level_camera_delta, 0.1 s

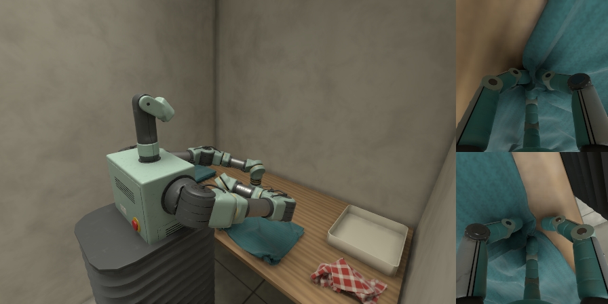R -9 713 852, 0 100 0, -97 0 25, 29, tips 0 -23 147, 19 11 147, -19 11 147. L 160 716 1020, 0 100 0, 26 0 -96, 5, tips 0 13 144, 7 -4 144, -9 -6 144. Base. Camera 1531, 1 36 93, 100 -2 0

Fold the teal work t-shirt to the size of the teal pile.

R501498501500500500509t500496500i504502500m496503500 L499503500500500500513t500478487i474515477m526516478 B500500500
